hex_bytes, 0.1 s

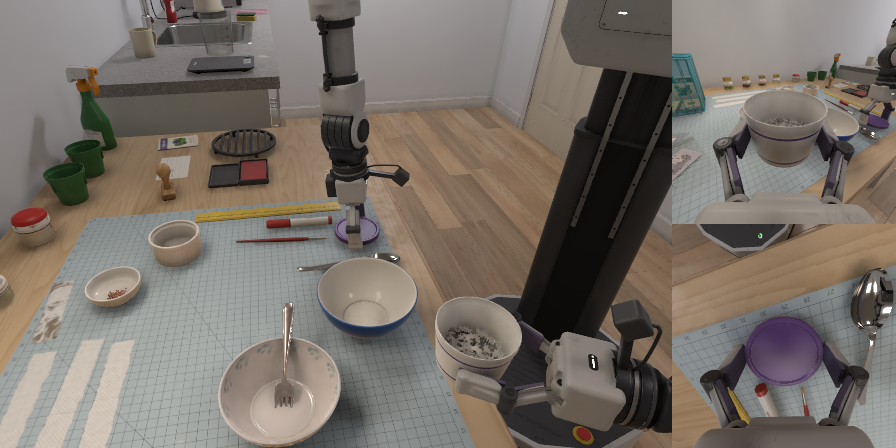R 41 503 702, 12 99 -1, -11 0 -99, 91. L 140 368 301, -93 0 36, 36 0 93, 76. Camera 514, 0 57 82, 100 1 0

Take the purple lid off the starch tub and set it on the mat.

7FA7F880D8008008002B280080080180080080052B
